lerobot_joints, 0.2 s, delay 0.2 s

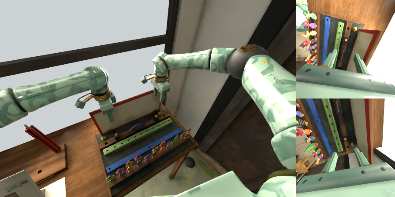R joints 96 32 -112 75 -105 85 -85, 541 -228 243, 1 1 -100, 98 19 1, 54. L joints 85 15 -92 81 116 -104 20, 482 46 258, 1 1 -100, 98 20 1, 54. Torso joints 487. Base. Camera 105 -25 689, 69 -22 -69, -31 -95 0
{"right_j1.pos": 95.9, "right_j2.pos": 32.3, "right_j3.pos": -112.0, "right_j4.pos": 74.6, "right_j5.pos": -105.5, "right_j6.pos": 84.6, "right_j7.pos": -85.3, "right_grip.pos": 49, "left_j1.pos": 85.2, "left_j2.pos": 15.3, "left_j3.pos": -91.5, "left_j4.pos": 81.4, "left_j5.pos": 116.0, "left_j6.pos": -103.7, "left_j7.pos": 20.4, "left_grip.pos": 49, "t1.pos": 487.0, "forward.pos": 0.0, "left.pos": 0.0, "turn_left.pos": 0.0}

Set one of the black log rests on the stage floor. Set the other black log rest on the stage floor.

{"right_j1.pos": 86.5, "right_j2.pos": 28.7, "right_j3.pos": -112.1, "right_j4.pos": 67.7, "right_j5.pos": -106.7, "right_j6.pos": 77.1, "right_j7.pos": -84.1, "right_grip.pos": 49, "left_j1.pos": 77.4, "left_j2.pos": 13.9, "left_j3.pos": -92.4, "left_j4.pos": 76.8, "left_j5.pos": 106.7, "left_j6.pos": -97.5, "left_j7.pos": 15.4, "left_grip.pos": 49, "t1.pos": 486.9, "forward.pos": 0.0, "left.pos": -0.1, "turn_left.pos": 0.0}
